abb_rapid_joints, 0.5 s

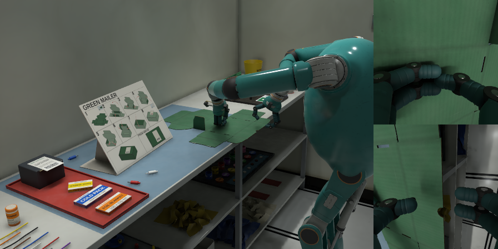R joints 81 35 -86 125 -135 90 110, 371 -31 30, 44 1 -90, -90 1 -44, 44, tips 0 -31 129, 12 30 131, -12 30 131. L joints 81 34 -77 67 -80 54 -48, 561 4 9, 7 -46 -89, -2 -89 46, 0, tips 0 7 128, 12 -2 129, -12 0 127. Torso joints 478. Base. Camera -391 1674 709, 54 -77 -34, -82 -56 -4
T_ROB_R: MoveAbsJ [81.1,35.3,-86.4,125.5,-135.2,90.1,110.4], vmax, fine, tool0;
T_ROB_R: g_MoveTo 43.9;
T_ROB_R: Set_thumb [0.0,-30.9,129.3];
T_ROB_R: Set_index [11.5,30.2,131.1];
T_ROB_R: Set_middle [-11.5,30.1,130.8];
T_ROB_L: MoveAbsJ [80.5,33.7,-77.1,66.7,-80.4,53.9,-48.3], vmax, fine, tool0;
T_ROB_L: g_MoveTo 0.0;
T_ROB_L: Set_thumb [0.0,7.0,127.5];
T_ROB_L: Set_index [11.5,-2.1,128.5];
T_ROB_L: Set_middle [-11.5,-0.5,127.1];
Set_torso [477.7];
Set_base [0.0,0.0,0.0];

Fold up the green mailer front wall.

T_ROB_R: MoveAbsJ [78.3,34.6,-88.6,118.2,-139.8,84.6,106.8], vmax, fine, tool0;
T_ROB_R: g_MoveTo 43.5;
T_ROB_R: Set_thumb [0.0,-31.0,129.7];
T_ROB_R: Set_index [11.5,30.2,131.0];
T_ROB_R: Set_middle [-11.5,30.1,130.7];
T_ROB_L: MoveAbsJ [79.4,32.8,-76.9,64.9,-80.1,53.3,-50.2], vmax, fine, tool0;
T_ROB_L: Set_thumb [0.0,7.9,128.5];
T_ROB_L: Set_index [11.5,-3.1,129.5];
T_ROB_L: Set_middle [-11.5,-6.1,130.0];
Set_torso [476.9];
